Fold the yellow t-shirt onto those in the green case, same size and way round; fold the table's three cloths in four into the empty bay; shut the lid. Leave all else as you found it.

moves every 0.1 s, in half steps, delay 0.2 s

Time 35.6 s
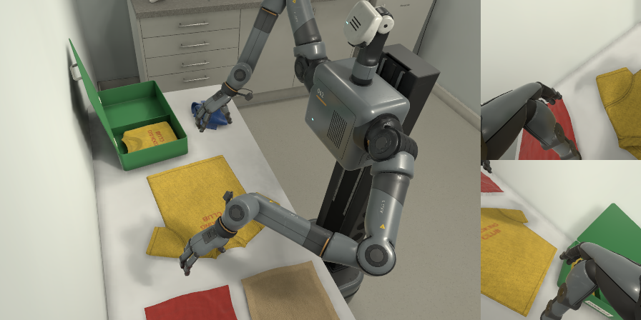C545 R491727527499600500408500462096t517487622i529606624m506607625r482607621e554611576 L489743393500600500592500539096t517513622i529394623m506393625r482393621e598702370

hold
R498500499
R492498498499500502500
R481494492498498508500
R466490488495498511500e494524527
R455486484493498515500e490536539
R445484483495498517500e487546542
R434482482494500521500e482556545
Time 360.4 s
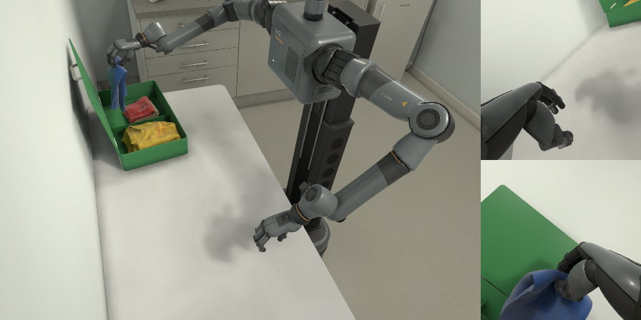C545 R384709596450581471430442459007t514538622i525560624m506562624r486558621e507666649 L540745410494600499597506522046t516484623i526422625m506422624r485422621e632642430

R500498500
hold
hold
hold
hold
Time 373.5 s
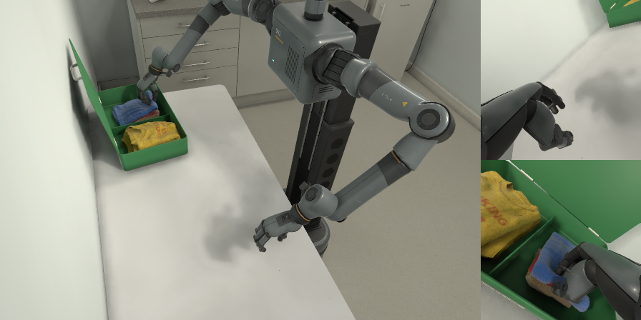C545 R412761608510599505410511457018t517530624i525564624m506564624r486564621e494656643 L540745410494600499597506522046t516484623i526422625m506422624r485422621e632642430

R500494500t500495500i500505500m500505500r499506500
R500492500t499497500i500503500m500503500r500503500
R500490500t500495500i500505500m500505500r499506500
R500486500t500498500i500502500m500502500r500502500
R500478500499500502500t500495500i500505500m500505500r500505500
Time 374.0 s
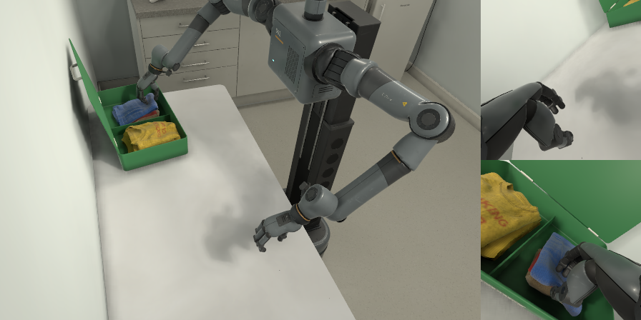C545 R412760608511599505410512457030t517523623i526570624m506570624r485570621e494655643 L540745410494600499597506522046t516484623i526422625m506422624r485422621e632642430

R500468500498500506500t500497500i500502500m500503500r500502500
R500456500498500508500t500496500i500504500m500504500r500504500
R500446500496500507500t500497500
R498442499496500507500m500502500
R499446498496500507500
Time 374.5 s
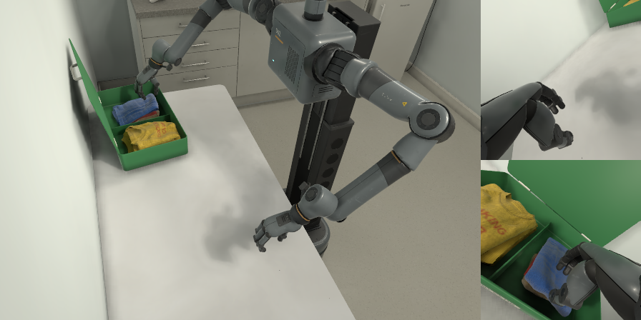C545 R412751608507600504410508457041t517518623i526575625m506576625r485576621e497650646 L540745410494600499597506522046t516484623i526422625m506422624r485422621e632642430

R497448497495500509500
R495450496495500509500
R495454496496500507500
R495460496496500507500
R497470497496500505500
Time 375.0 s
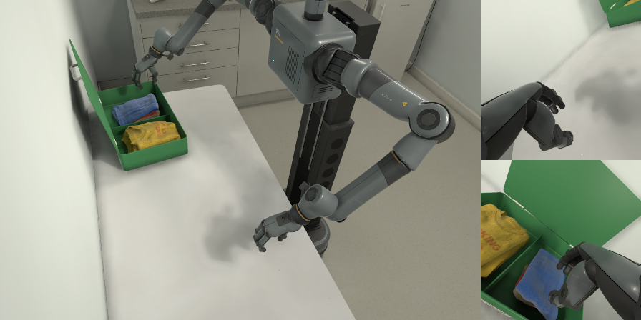C545 R410737607499600500410499457044t517517623i526576625m506577625r485577621e501642649 L540745410494600499597506522046t516484623i526422625m506422624r485422621e632642430

R499478498499500504500
R499490498
R500498500
hold
hold
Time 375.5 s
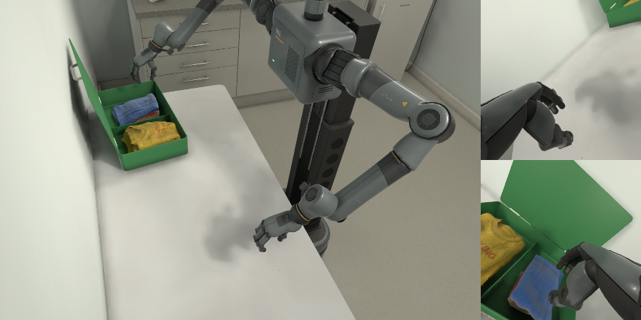C545 R410731606495600498410495457044t517517623i526576625m506577625r485577621e503638650 L540745410494600499597506522046t516484623i526422625m506422624r485422621e632642430

R497490495499500502500
R496480486496500505500t500501500m500499500
R492466477496500507500
R489456467496500507500r500499500
R485446460495500509500i500499500
R484440455495500511500i500501500
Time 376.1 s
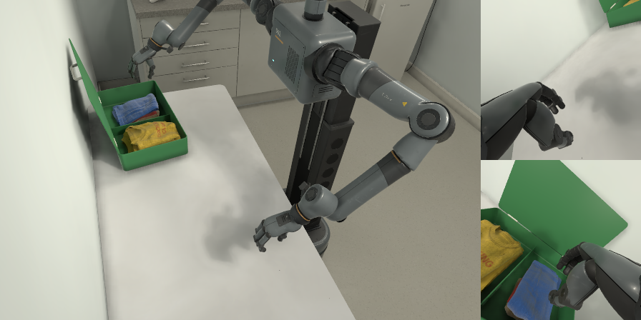C545 R408725603492600496410491457043t517517623i526576625m506576625r485577621e504637651 L540745410494600499597506522046t516484623i526422625m506422624r485422621e632642430

R484440451494500513500t500505500i500498500m500499500r500499500
R484442449494498513500t500501500r500499500
R485446447495498511500t500504500i500497500m500498500
R481446446495500511500t500499500i500499500r500499500e486502491
R482446444495500509500
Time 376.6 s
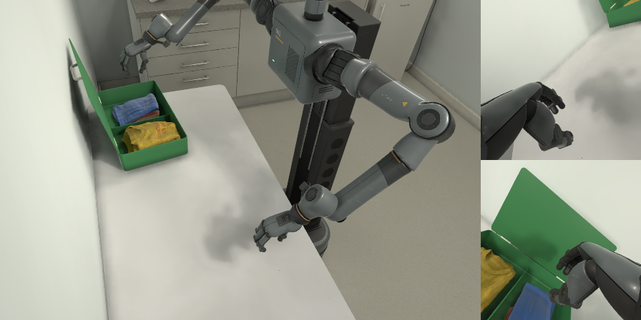C545 R404710590482598491412480457039t517520623i526575625m506575624r485575621e504635651 L540745410494600499597506522046t516484623i526422625m506422624r485422621e632642430

R482446442t500499500r500499500
R485446439499500504500i500499500r500499500
R485444439498500506500i500501500r500498500
R484446437496498505500t500505500i500498500m500499500r500499500
R482448436496498505500t500502500i500499500r500499500
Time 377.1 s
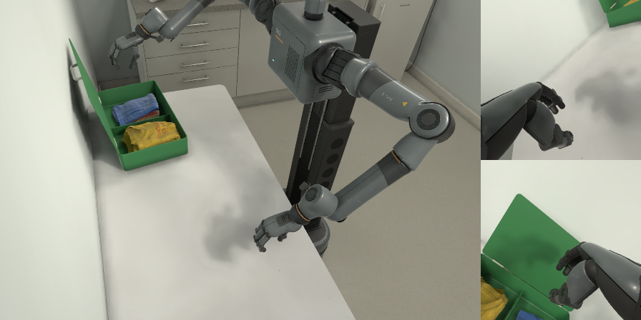C545 R399695574475596488413473458038t517520623i526574624m506574624r485574621e500637648 L540745410494600499597506522046t516484623i526422625m506422624r485422621e632642430

R482452436498500506500t500504500i500497500m500498500
R480458435498500506500t500499500i500499500m500499500
R478466435498500506500
R476472434i500501500
R472478435497500503500
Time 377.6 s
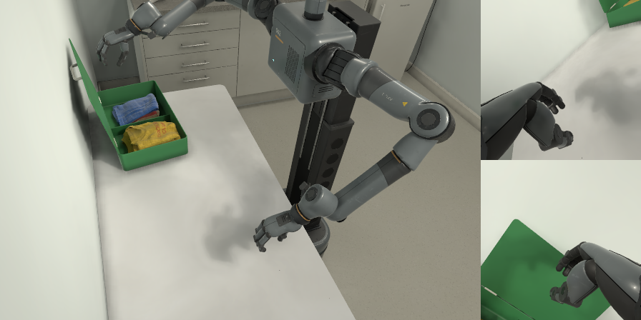C545 R394683557471595486415468458033t517522623i526572624m506572624r485573621e491642641 L540745410494600499597506522046t516484623i526422625m506422624r485422621e632642430

R468484434
R464488433499500502500
R462490434e457512435
R462494440
R466494448
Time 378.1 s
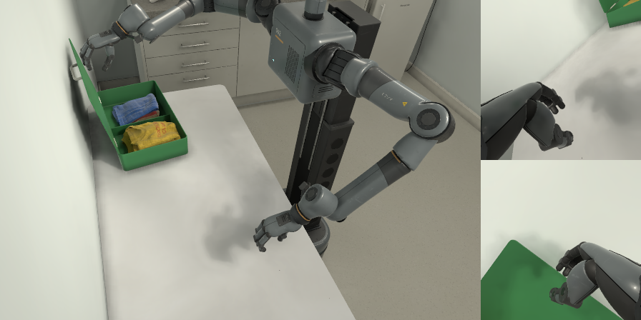C545 R385678539470594485416466459035t517521623i526572625m506572624r485573621e480648628 L540745410494600499597506522046t516484623i526422625m506422624r485422621e632642430

R474496461
R481498473
R490500486
hold
hold
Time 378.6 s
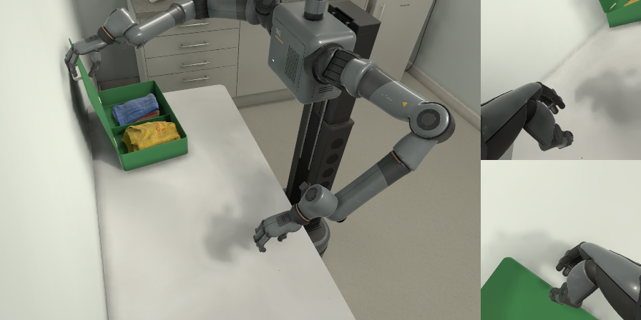C545 R378677528470594485416466458035t517521623i526572625m506572624r485573621e473650614 L540745410494600499597506522046t516484623i526422625m506422624r485422621e632642430

hold
hold
R500504500
R500508500
R500514500
R500518500
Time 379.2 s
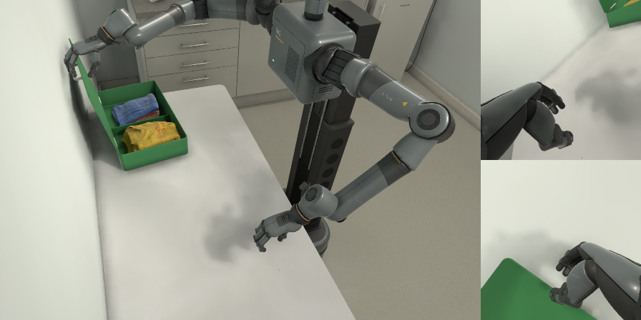C545 R377677528469594485416466459035t517521623i526572625m506572624r485573621e472650613 L540745410494600499597506522046t516484623i526422625m506422624r485422621e632642430

R500524500
R502526501r500499500
R502528501i500499500
R500526500t500502500i500498500m500498500r500498500
R499524502t500503500i500499500m500499500r500498500
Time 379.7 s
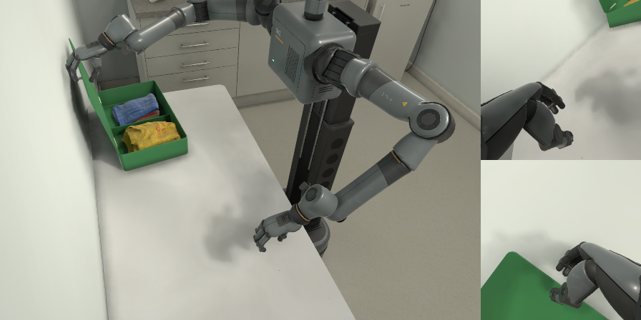C545 R378683528469594485416466459035t517521623i526572625m506572624r485573621e473653613 L540745410494600499597506522046t516484623i526422625m506422624r485422621e632642430

R499520502t501508499i500497500m500498500r500498500
R500514500t500501500i500500501m500499500
R500510500t500505499i500496500m500498500r500499500
R500506500t499498501i500499500
hold
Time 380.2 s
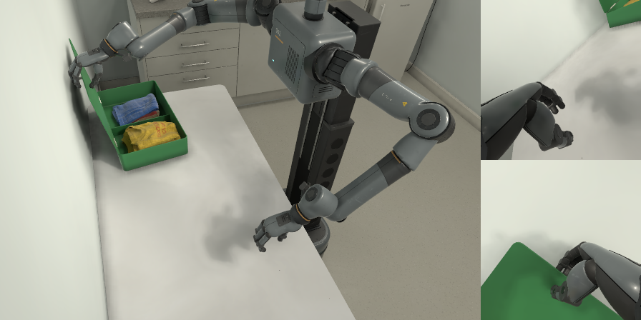C545 R378689528469594485416466459027t517527623i526570625m506570624r485570621e473656613 L540745410494600499597506522046t516484623i526422625m506422624r485422621e632642430

hold
Rt500499500
Rt500501500i500499500m500499500r500499500
hold
R502498501t500503500i500497500m500498500r500497500
R507498504499500502500t500504499m500499500
R513498506t501509498i500495499m500498500r500497500
R520498510499500502500t500502500i500499500m500500501
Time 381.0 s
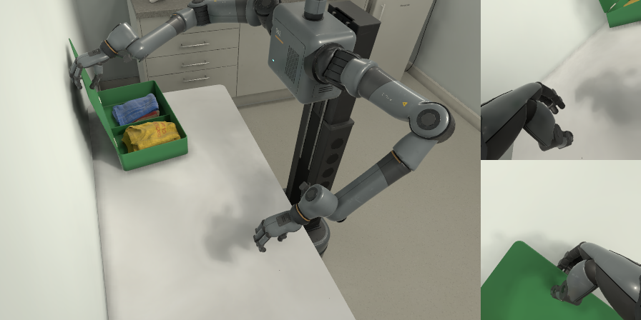C545 R378689528469594485416466459024t517527624i525567625m506567624r486567621e473656613 L540745410494600499597506522046t516484623i526422625m506422624r485422621e632642430

R527496515497500503500t501506499i500496499m500498500e513498531
R536498519496500505500t500497501i500501500e519496541
R544500522498500506500i500501500
R544502522498500506500
R542502521496500505500
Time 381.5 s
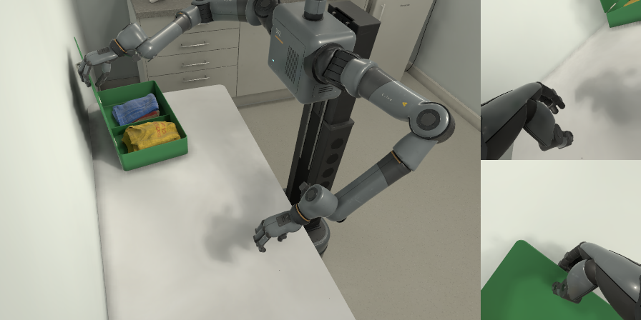C545 R385689531466592483417462459017t517531623i525564624m506565625r486565621e477656620 L540745410494600499597506522046t516484623i526422625m506422624r485422621e632642430

R540504521497500503500
R540506519497500503500
R540508519499500504500
R540508521498500506500
R538510520496500505500
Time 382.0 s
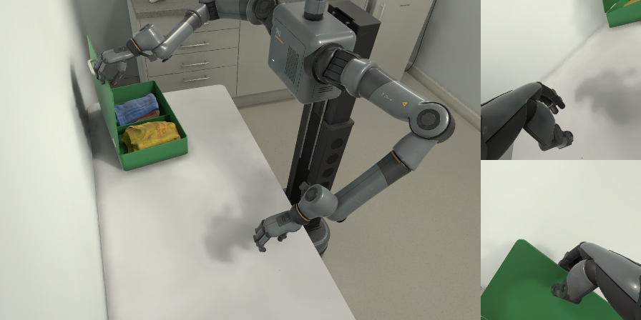C545 R396690537461590481419457461020t517529624i525565624m506565624r486565621e483657631 L540745410494600499597506522046t516484623i526422625m506422624r485422621e632642430

R538514520496500505500
R538516518
R536516517499500504500
R535516517498500506500e526498525
R536518517496500505500
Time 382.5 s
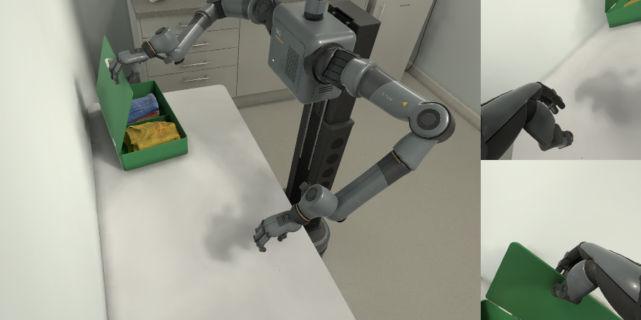C545 R406693542457588479421452461021t517528624i525565624m506565624r486565621e491659639 L540745410494600499597506522046t516484623i526422625m506422624r485422621e632642430

R533518516496500505500
R527516515t500501499
R520514510499500502500
R513508506499500502500
R506504502
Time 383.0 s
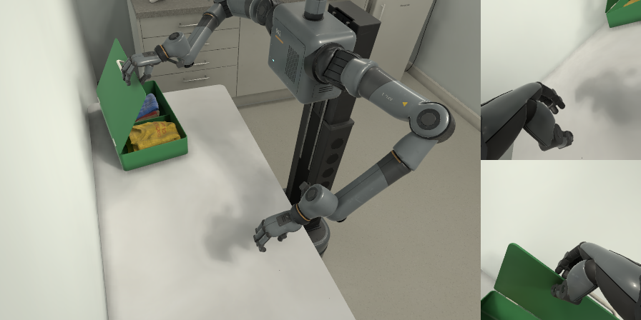C545 R415697546453585477423448463021t517527624i525565624m506565624r486565621e498660645 L540745410494600499597506522046t516484623i526422625m506422624r485422621e632642430

Rt499502500
R500500500
hold
Rt500503500
R503504503499500502500
R510508507
R520514510499500502500
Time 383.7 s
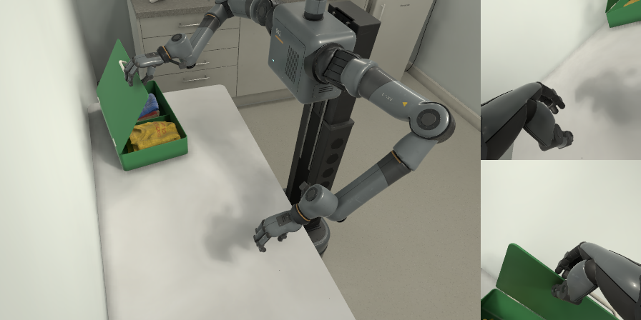C545 R416698547452585477424447463021t516528624i525565624m506565624r486565621e500660646 L540745410494600499597506522046t516484623i526422625m506422624r485422621e632642430

R526518512497500503500r500501500
R529526515496500505500t501501499
R533528516496500505500
R535532517498500506500e533516514
R533532516498500506500e534518512
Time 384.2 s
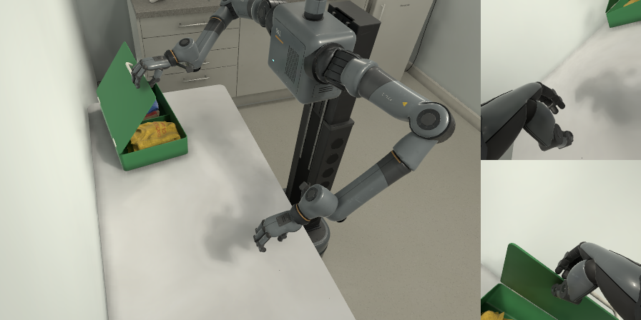C545 R422703550450583475425444464020t517528624i525565624m506565624r486566621e505663649 L540745410494600499597506522046t516484623i526422625m506422624r485422621e632642430

R531534516496500505500e536522511
R529536515496500505500e538526507
R528536513498500508500t500502500e536528505
R528538513498500506500
R526540512496500505500
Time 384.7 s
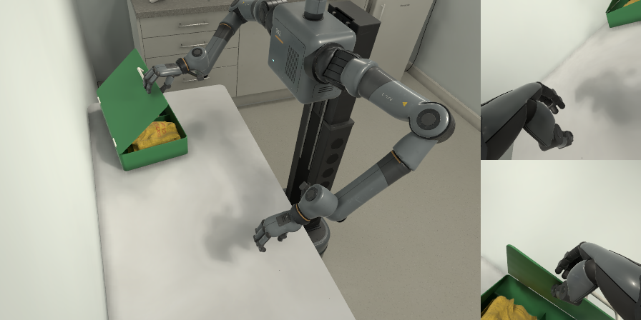C545 R431712554445579473429439465021t517528623i525565624m506565624r486566621e515668652 L540745410494600499597506522046t516484623i526422625m506422624r485422621e632642430

R521538513496500505500t500503500
R522542511496500505500
R520542510496500505500
R520544510496500505500t500503499e526522496
R518544510498500506500
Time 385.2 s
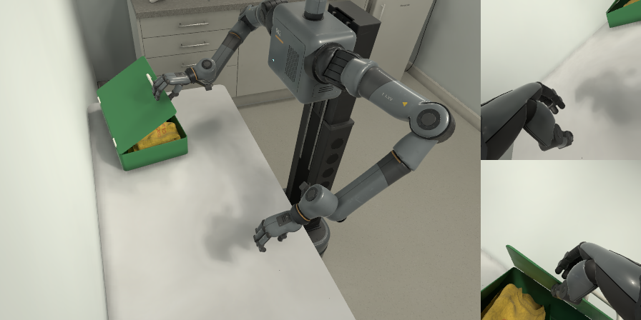C545 R437723557441575471432434467021t517528624i525565624m506565624r486566621e525677652 L540745410494600499597506522046t516484623i526422625m506422624r485422621e632642430

R516544509498500506500
R515544507496500505500
R511542505496500505500
R509536505t500501500
R505526504499500502500
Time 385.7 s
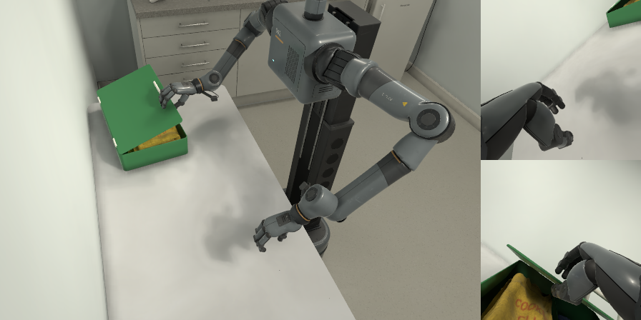C545 R442734559437571469436430469020t517529623i525565624m506565624r486566621e531682650 L540745410494600499597506522046t516484623i526422625m506422624r485422621e632642430

R504518501499500502500
R502510501
hold
Rt500501500
hold
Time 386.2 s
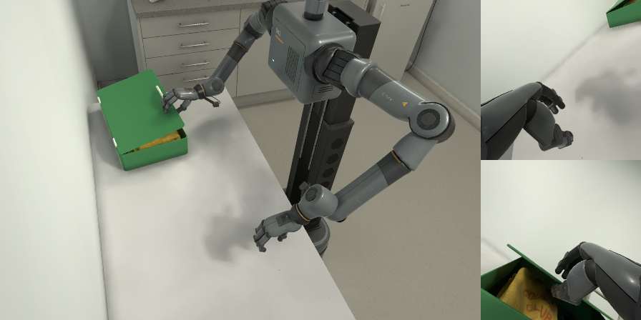C545 R443740560435570469437428470021t517528624i525565624m506565624r486566621e531684649 L540745410494600499597506522046t516484623i526422625m506422624r485422621e632642430

hold
R500500500
R500504500
R500508500t500502500
R501508502
R501510502
R504512501
R504514501
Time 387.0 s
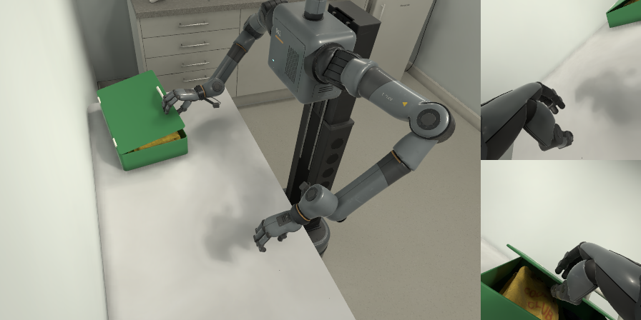C545 R443741560435570469437428470021t517528624i525565624m506565624r486566621e531685649 L540745410494600499597506522046t516484623i526422625m506422624r485422621e632642430

R504514501t500503499
R504512501
R505512504
R509510505
R511506505t500501500
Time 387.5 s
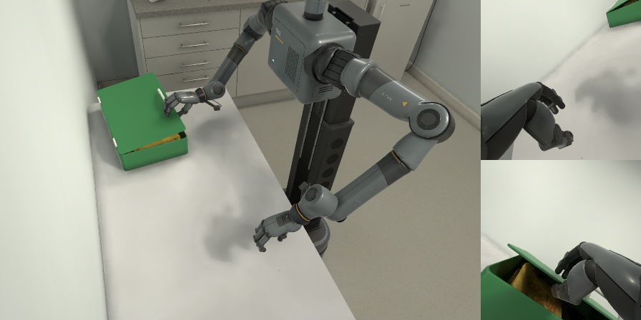C545 R444745560435569469438428470020t517529623i525565624m506565624r486566621e531686648 L540745410494600499597506522046t516484623i526422625m506422624r485422621e632642430

R513504506
R513504506
R513504506
R513506506
R513506506
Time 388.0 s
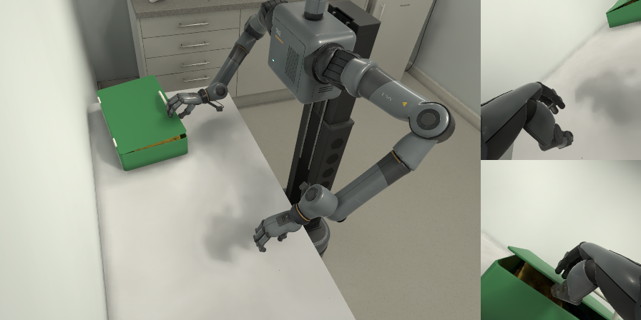C545 R447747562435569469438428470021t517528624i525565624m506565624r486566621e532685649 L540745410494600499597506522046t516484623i526422625m506422624r485422621e632642430

R513506506
R513504506
R513502506
R511502505
R509502505t500499500
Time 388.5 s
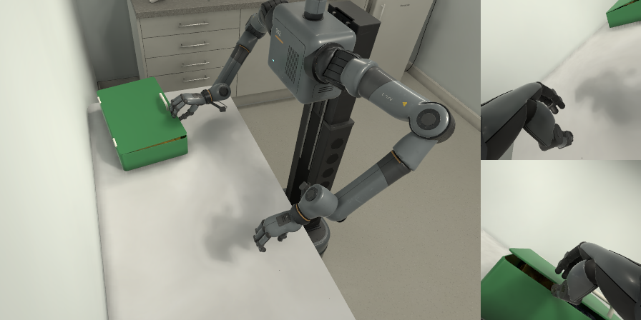C545 R450748563435570469437428470020t517529624i525565624m506565624r486566621e533684649 L540745410494600499597506522046t516484623i526422625m506422624r485422621e632642430

R507502504
R505500504
R504500501
hold
hold
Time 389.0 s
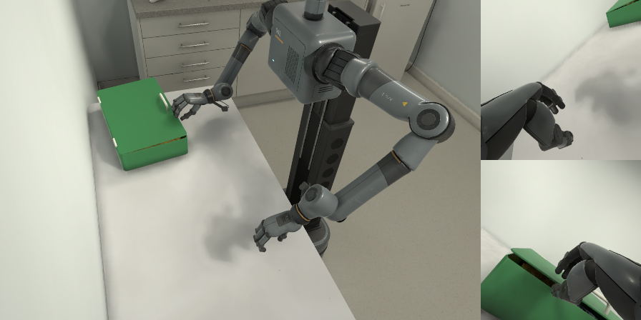C545 R452749565436570469437428470020t517528623i525565624m506565624r486566621e534683650 L540745410494600499597506522046t516484623i526422625m506422624r485422621e632642430

hold
Rt500499500i500502500m500502500r500501500
hold
R498500499t500496500i500504500m500504500r500503500
hold
R496500499t500495500i500504500m500504500r500505500
R496502499m500503500
R496504499t500496500i500503500m500503500r500503500
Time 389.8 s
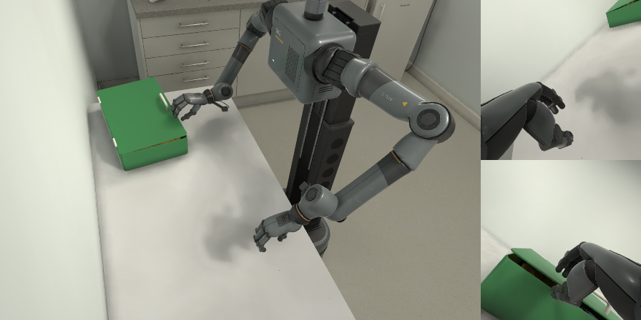C545 R452749564435570469437428470028t517525624i526569624m506569624r485569621e534683650 L540745410494600499597506522046t516484623i526422625m506422624r485422621e632642430

R497506497t500498500m500502500r500502500
R497506497
R496506499
R498508499
R498512499
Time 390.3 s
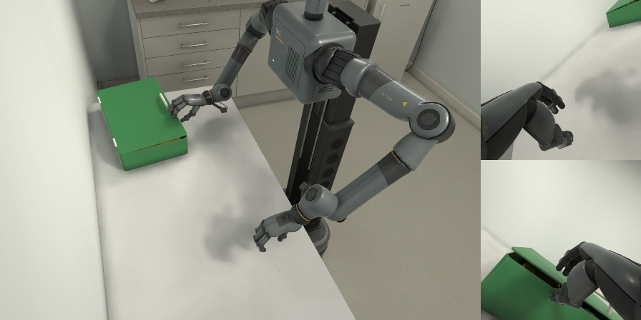C545 R451750564435570469437428470036t516521623i526573624m506573624r485573621e533684649 L540745410494600499597506522046t516484623i526422625m506422624r485422621e632642430

R498512499
R498508499
R498506499
R500508500
R500508500
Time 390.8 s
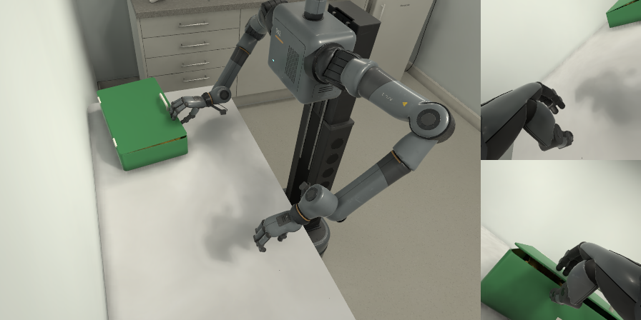C545 R450753564435570469437428469036t516521623i526573624m506573624r485574621e533686648 L540745410494600499597506522046t516484623i526422625m506422624r485422621e632642430

R500510500
R500512500
R500512500
R498512499
R498514499m500497500 L498500499
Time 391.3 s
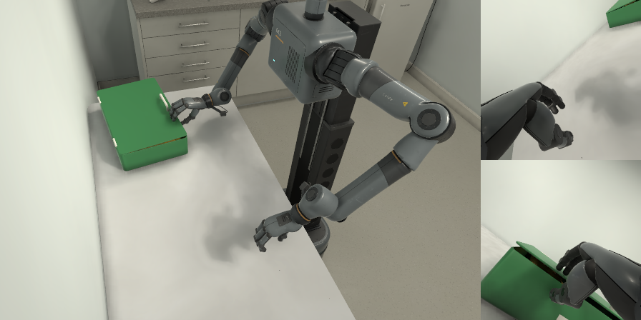C545 R451754564435569468438428470037t516521623i526574625m506575625r485574621e532687647 L540745410494600499597506522046t516484623i526422625m506422624r485422621e632642430

R500516500
R500516500m500496500
R498516499m500495500
Ri500498500m500494500
Ri500497500
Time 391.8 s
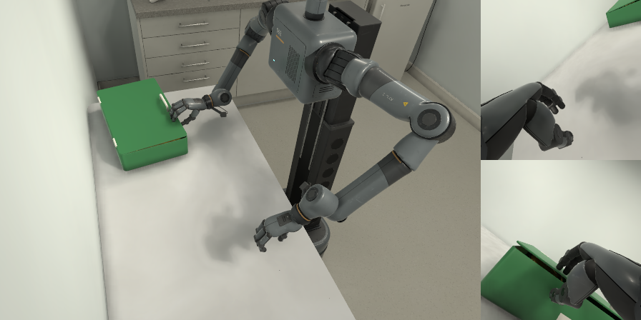C545 R451755564434568468439427470038t516521623i526574625m506576625r485574621e532687647 L540745410494600499597506522046t516484623i526422625m506422624r485422621e632642430

Rm500493499
Rm500493499
Rm500493499
Rm500493499
R500512500m500493499
R500514500m500492499
R500516500
R500518500
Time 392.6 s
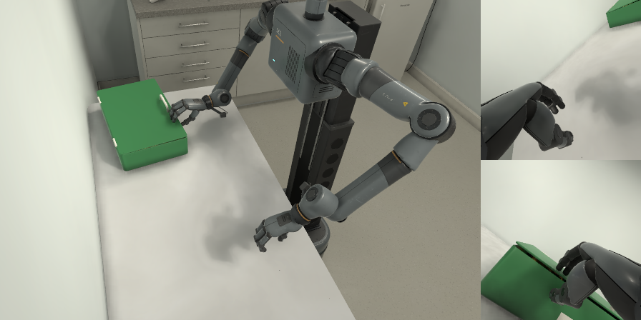C545 R450755563434568468439427470037t516521623i526573625m506575625r485574621e532688647 L540745410494600499597506522046t516484623i526422625m506422624r485422621e632642430

R500518500
Rm500491498
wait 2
R500516500
R500518500
R500520500m500490498
R499522502
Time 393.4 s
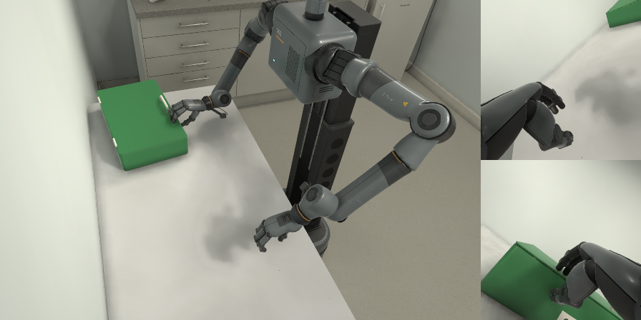C545 R450756563434568468439427470037t516521623i526573625m506575625r485574621e532688646 L540745410494600499597506522046t516484623i526422625m506422624r485422621e632642430

hold
Rm500489498
Rm500488497
hold
Rm500487497
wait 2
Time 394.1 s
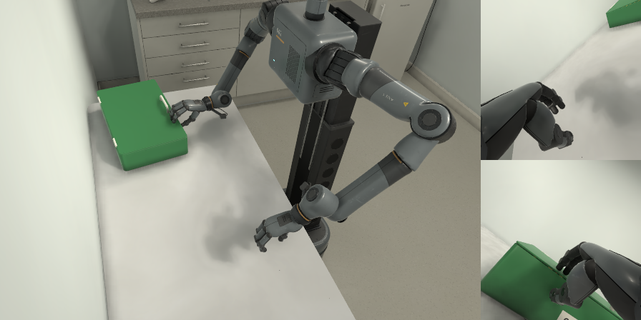C545 R450756563433567468440426470037t516521623i526573625m506575625r485574621e531689646 L540745410494600499597506522046t516484623i526422625m506422624r485422621e632642430

R500524500m500486497
R500526500
R500528500m500485497
R499530502
Ri500497500
Rm500484497
Rm500483496
